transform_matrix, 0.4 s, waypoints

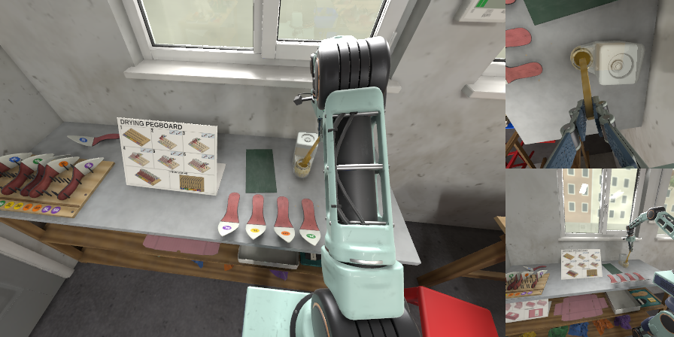R 658 -66 236, 4 -24 -97, 99 11 1, 13. Base. Head 6 49. Camera -2 143 762, 66 7 -75, 10 -99 0
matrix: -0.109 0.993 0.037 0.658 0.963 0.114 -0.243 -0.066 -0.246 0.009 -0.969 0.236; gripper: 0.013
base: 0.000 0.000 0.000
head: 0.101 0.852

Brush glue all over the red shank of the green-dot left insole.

matrix: -0.108 0.993 0.038 0.658 0.961 0.114 -0.252 -0.065 -0.254 0.009 -0.967 0.240; gripper: 0.009
head: 0.098 0.850
